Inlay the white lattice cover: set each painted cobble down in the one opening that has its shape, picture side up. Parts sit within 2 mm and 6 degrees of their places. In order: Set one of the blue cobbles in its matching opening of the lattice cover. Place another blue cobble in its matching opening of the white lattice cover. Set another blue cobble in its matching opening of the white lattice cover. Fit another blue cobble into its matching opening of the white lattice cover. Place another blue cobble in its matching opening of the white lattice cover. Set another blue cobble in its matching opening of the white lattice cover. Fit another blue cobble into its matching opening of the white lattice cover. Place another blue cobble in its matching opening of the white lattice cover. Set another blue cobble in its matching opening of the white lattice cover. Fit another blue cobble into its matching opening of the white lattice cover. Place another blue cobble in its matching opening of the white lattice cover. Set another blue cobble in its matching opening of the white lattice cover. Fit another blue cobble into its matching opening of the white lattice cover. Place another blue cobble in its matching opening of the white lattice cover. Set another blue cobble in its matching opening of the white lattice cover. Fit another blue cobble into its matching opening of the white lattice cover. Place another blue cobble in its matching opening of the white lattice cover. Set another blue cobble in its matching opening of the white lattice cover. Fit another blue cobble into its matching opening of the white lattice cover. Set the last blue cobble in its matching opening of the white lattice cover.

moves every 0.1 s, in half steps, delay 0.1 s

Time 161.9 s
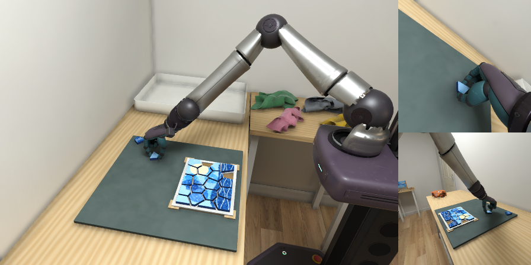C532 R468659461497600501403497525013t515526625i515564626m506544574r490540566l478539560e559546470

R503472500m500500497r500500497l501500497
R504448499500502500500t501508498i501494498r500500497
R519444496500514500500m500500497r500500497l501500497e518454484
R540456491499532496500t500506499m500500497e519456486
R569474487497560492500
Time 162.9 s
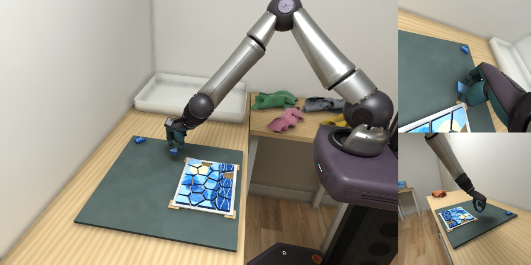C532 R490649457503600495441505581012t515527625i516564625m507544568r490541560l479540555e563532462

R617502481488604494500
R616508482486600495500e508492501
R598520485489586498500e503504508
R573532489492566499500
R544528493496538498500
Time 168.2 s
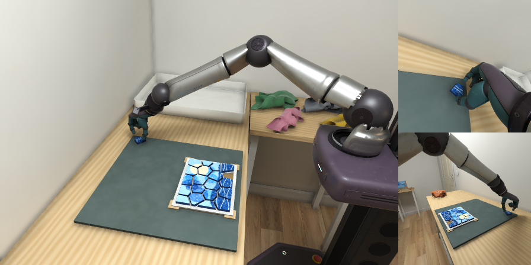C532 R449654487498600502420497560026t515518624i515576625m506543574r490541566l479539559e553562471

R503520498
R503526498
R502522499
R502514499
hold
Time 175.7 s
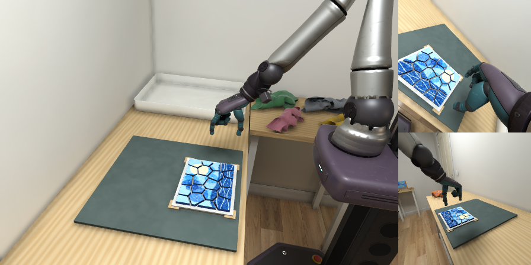C532 R530624449500600500400500498050t515502624i515592625m507543574r490540566l478539559e612503453

hold
hold
hold
hold
hold
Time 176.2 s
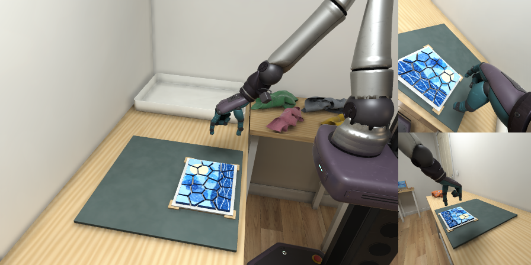C532 R530624449500600500400500498050t515502624i515592625m507543574r490540566l478539559e612503453

hold
hold
hold
hold
hold
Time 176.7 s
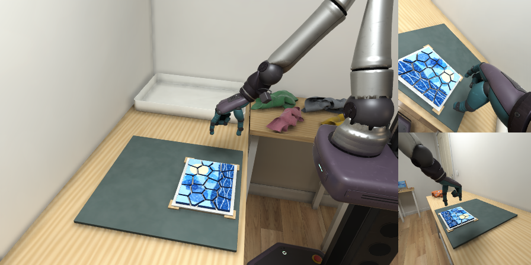C532 R530624449500600500400500498050t515502624i515592625m507543574r490540566l478539559e612503453

done
